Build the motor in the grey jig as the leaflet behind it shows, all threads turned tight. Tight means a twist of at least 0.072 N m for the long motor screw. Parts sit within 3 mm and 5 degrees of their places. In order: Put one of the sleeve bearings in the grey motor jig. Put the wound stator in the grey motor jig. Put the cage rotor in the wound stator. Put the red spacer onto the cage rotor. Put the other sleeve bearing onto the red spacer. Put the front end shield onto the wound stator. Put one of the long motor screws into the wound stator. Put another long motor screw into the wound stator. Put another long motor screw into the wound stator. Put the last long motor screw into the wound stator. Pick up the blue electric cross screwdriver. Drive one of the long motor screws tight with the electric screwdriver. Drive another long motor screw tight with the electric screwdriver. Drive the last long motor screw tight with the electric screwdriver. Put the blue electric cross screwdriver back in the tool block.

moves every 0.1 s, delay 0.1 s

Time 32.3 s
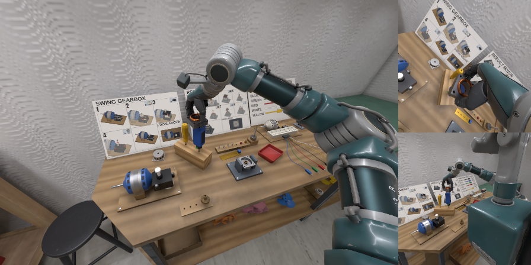C536 R502560355500600500447500585054t515511625i524580625m507580625r490543556l478542551e587543303 E491536

R555490497500505499500e533505474
R554496497500504500500e532507472
R554505497499504500500e532512470
R552514497499505500500e530515469
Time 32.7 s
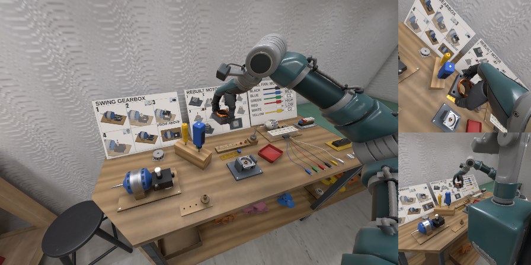C536 R526558354499600500453500588054t515511625i524580625m507580625r490543556l478542551e601547291 E491536

R546525497500505499500e528515467
R539535497500504499500
R531543497500504499500
R523548498500505499500
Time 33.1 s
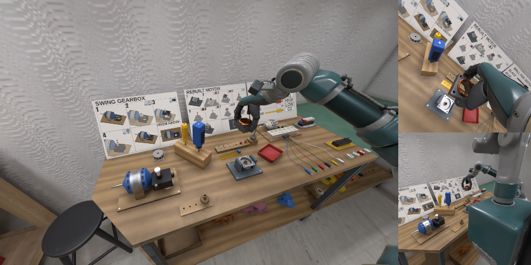C536 R545571353500600499459500591054t515511625i524580625m507580625r490543556l478542551e611553278 E491536

R515551498500505499500
R510551498500504500500
R506546499501504500500
R503539499
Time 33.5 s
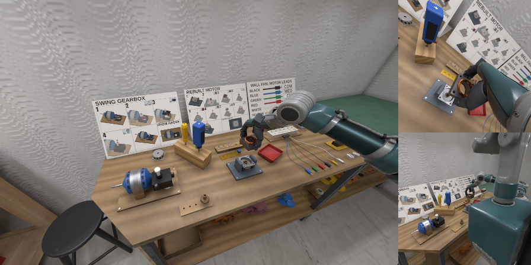C536 R552595353500600500466500594054t515511625i524580625m507580625r490543556l478542551e615559270 E491536

R500529498500502500500
R500520498
R499509499
R499502499
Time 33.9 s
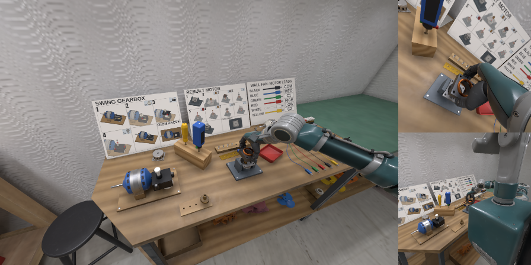C536 R552605353500600499467501595054t515511625i524580625m507580625r490543556l478542551e616561269 E491536

hold
hold
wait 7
R498499498
R498501498500501499500
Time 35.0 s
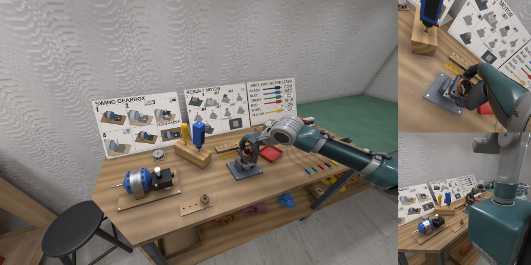C536 R552606353500600499468501595054t515511625i524580625m507580625r490543556l478542551e615561269 E491536

R498502498
R498503498
R499503498
R499503499
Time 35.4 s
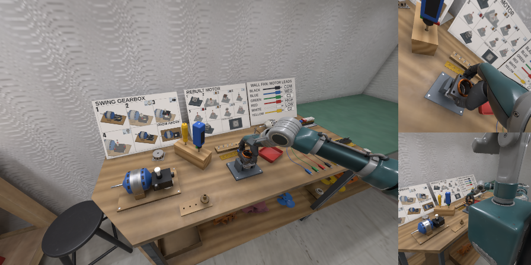C536 R551608353501600499468501595054t515511625i524580625m507580625r490543556l478542551e615561270 E491536

R499503499
R499504499
R499503499
R499503499
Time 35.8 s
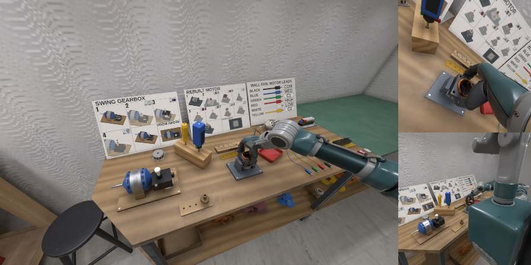C536 R551610353501600499468501595054t515511625i524580625m507580625r490543556l478542551e615561270 E491536

R499503499
R499503498
R499501498
R499501498
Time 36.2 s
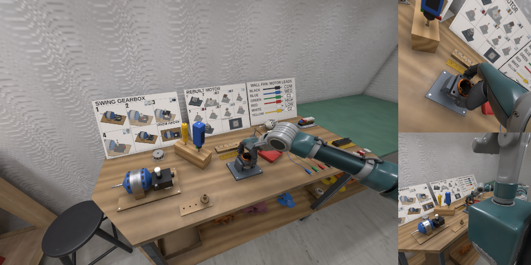C536 R551612352501600499468501595054t515511625i524580625m507580625r490543556l478542551e615562269 E491536

R499500499
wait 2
R499500499t501521497i499489499m499489498
Rt500501500i500500501m500499500
Rt500499500i500501500m500501500
Rt500499500i500502500m500502500
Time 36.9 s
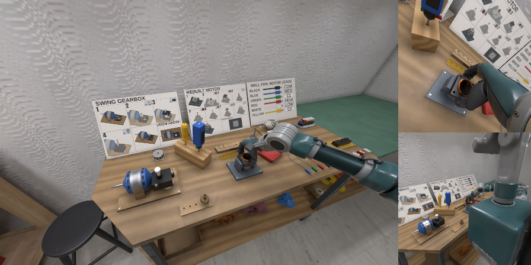C536 R551612353500600499468501595057t515509625i524581626m507581625r490543556l478542551e615562270 E491536

Rt500499500m500502500
Rt500498500i500503500m500503500
Rt500493499i500508500m500508500r500500503l500499503
Rt500491499i500511500m500511500r500499504
Rt500494500i500507500m500507500r500498507l501498506
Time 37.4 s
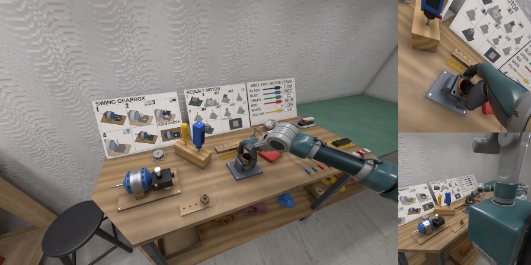C536 R551612353501600499468501595068t515504624i524588626m507587625r490542557l478541552e615562270 E491536

Rt500498500l501499503
Rt500501500r500500504l501498503
Rr500500502l501499503
R499495499r500500502
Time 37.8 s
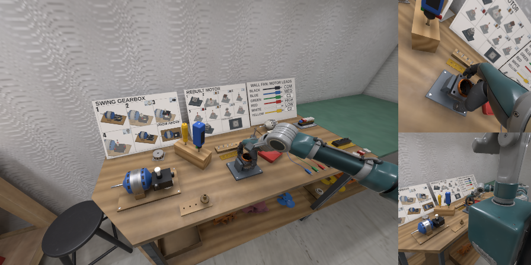C536 R551612353501600499468501595077t515501624i524592626m507592625r490541564l479539557e615562270 E491536

R499487499
R499479499r500500501l500500501
R499475499e501493500
R499479498e500493500
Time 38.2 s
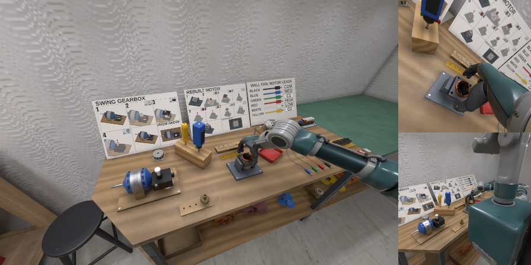C536 R551606353501600499468501595076t515501624i524592626m507592625r490541565l479539559e615560270 E491536

R499489499
hold
hold
hold
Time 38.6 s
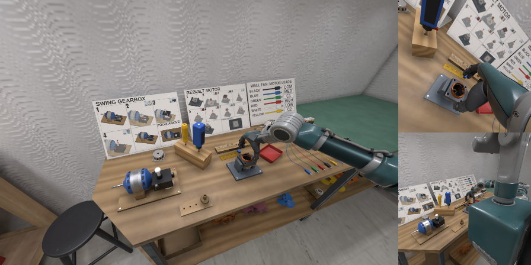C536 R551603353501600499468501595076t515501624i524592626m507592625r490541566l479539559e615560270 E491536

R499499498m499499500
Rt500497501i498504500m499488499
Rt500492500i495509499m498468484
Rt500489499i493511498m499456462
Rt501491498i494509498m501467457
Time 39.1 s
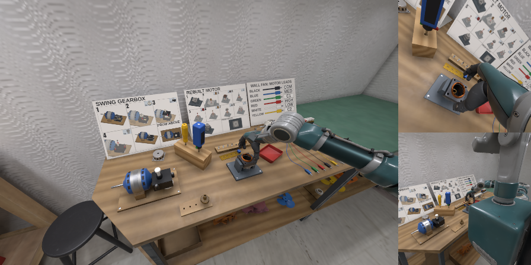C536 R551603353501600499468501595071t515493624i519601625m505558607r490541566l479539559e615560270 E491536

Rt500494499
hold
Rm500499494
Rm500500495
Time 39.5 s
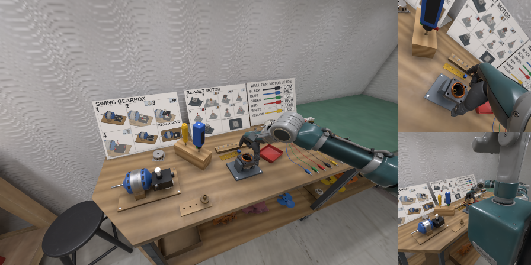C536 R551603353501600499468501595073t515487623i516606624m506544578r490541566l479539559e615560270 E491536

hold
Rm500500499
hold
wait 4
R504498508t500502501i499493502
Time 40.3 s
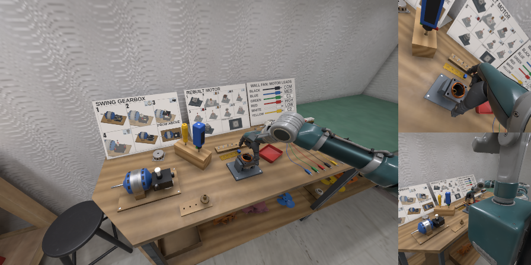C536 R551603353501600499468501595072t515487623i516606624m506544574r490541566l479539559e615560270 E491536

R509497518501500501500t500507502i499487502
R514495528501500502500t500511501i499484498
R518494534501500502500t500513501i500488495
R520493539502500502500t500510498i500490488
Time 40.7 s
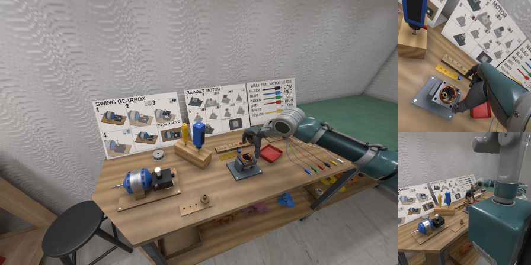C536 R559601366498600500468499595049t515501625i515587621m506544574r490541566l479539559e613560274 E491536

R521494541502500502500t500509493i501489485
R521494541502500502500t500511486i501489488
R521495540503500502500t501511484i502490494e487500521
R521495539503500502500t501511489i501491499e485498522
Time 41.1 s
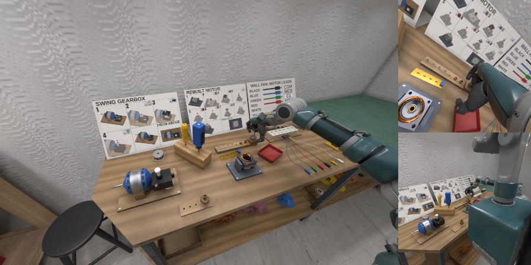C536 R567599382495600502468496595031t516513612i516574608m506544574r490541566l479539559e608561283 E491536

R520495537502500502500t501511495i501493500
R516497532502500502500t501510498i501495500
R513500526t501510499i500496500
R510502518t500500499i501495498m500500499
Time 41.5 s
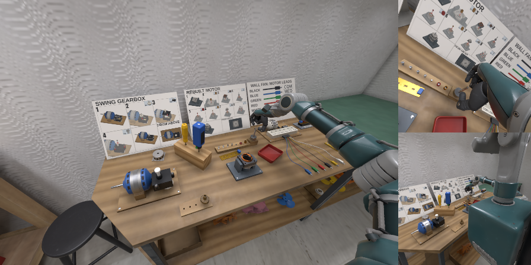C536 R575598398492600504468493594012t517527606i517566608m506544574r490541566l479539559e601561292 E491536

R507503512502501500500t500495500i500498500m501500500
R503503506t500499500m500500501
R500501501501500500500t501503500m500500501
hold
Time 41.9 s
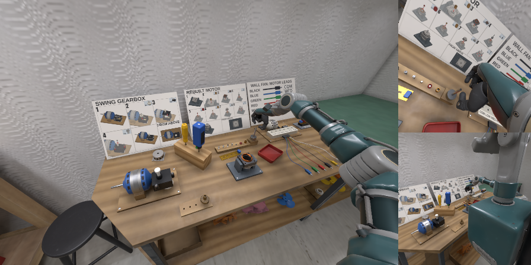C536 R577599401492599506468492595013t517525606i518564608m506543575r490541566l479539559e598562295 E491536

R499499498500500500500t500504500i500499500
Rt500507498i501492497m500500498r500500499l500501499
Rt500502500i500499500m500500499r500500501l500501500
Ri500502501l500500501
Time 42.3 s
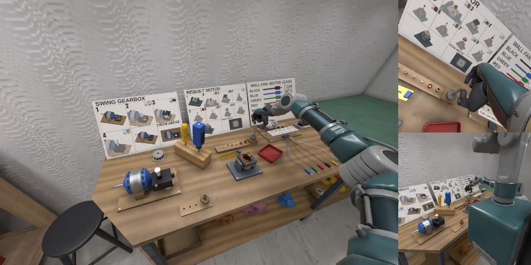C536 R577599401492599506468492595006t518531606i518561607m506543573r490541566l478539559e598562295 E491536

Rm500500501
hold
hold
R499507498
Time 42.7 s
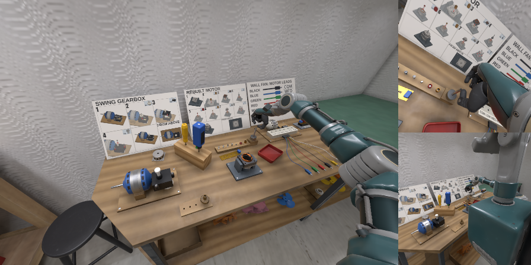C536 R577599401492599506468492595009t518530606i518564608m506543574r490541566l478539560e598562295 E491536

R499516497
R499518497
R499513498
R499507498
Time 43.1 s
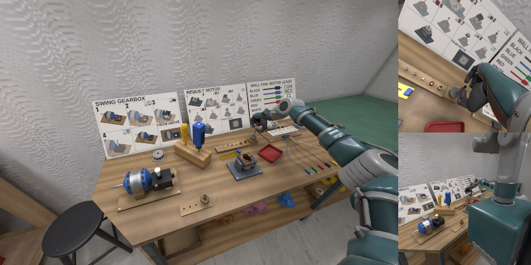C536 R577606400492599506468492595009t518530606i518564608m506543574r490541566l478539560e599564294 E491536

hold
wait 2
R498499499t500505500i500495500
R497499498
Ri501494500
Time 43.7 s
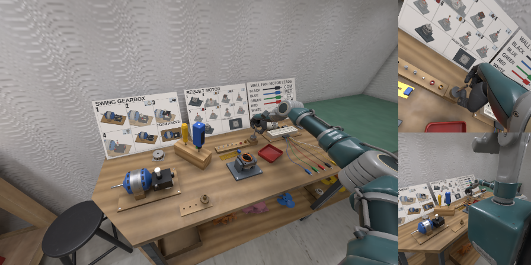C536 R576607400492599506468492595006t518532606i518562608m506543574r490541566l478539560e599565294 E491536

Rt500502500i501494500
Ri501494500
Rt500502500i500494499
Rt500499500i500497499
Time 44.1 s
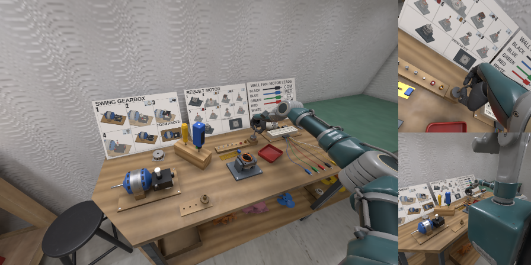C536 R576607400492599506468492594000t518535606i519555609m506543574r490541566l478539560e599565294 E491536

Rt500501499i500498498m500500499r500500499l501500499
Rt501502498i501497498m500500497r500500497l501500497
hold
Rt500504498i501496498m500500497r500500497l501500497
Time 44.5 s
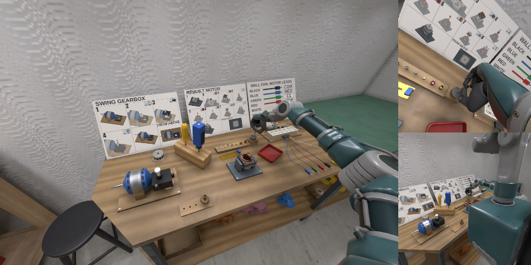C536 R576607400492599506468492595000t518535606i519554608m507543572r490541565l479539558e599565294 E491536

Ri500497499m500500497r500500497l501500497
Rm500500497r500500497
Rt500503499m500500497r500500497l500501498
Ri501496498m500500497r500501498
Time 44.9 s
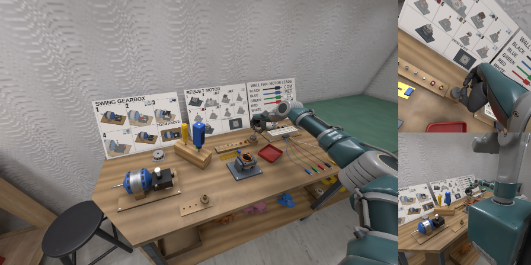C536 R576607400492599506468492594000t518535606i519554608m507543568r490540561l479539555e599565294 E491536

hold
Rt500502499i500497498
Rt500501500i500499500m500500501
Rt500499500i500501500r500499501
Ri500502500
Rt500498500i500502500
Rt500497500i499503500
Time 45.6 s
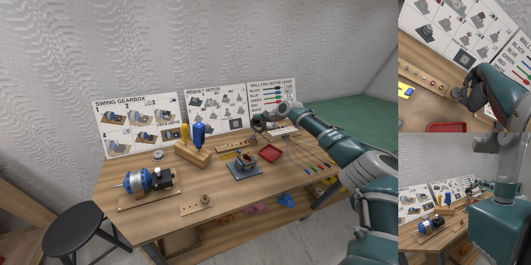C536 R576607400492599506468492595001t518534606i519555608m507544567r490540560l479540554e599565294 E491536

Rt500494500i499507499m500500501l500500501
Ri499508499m500499503r500500502l500499502
Rt500499500m500500505r500501503l500498503
Rm500500505r500501503
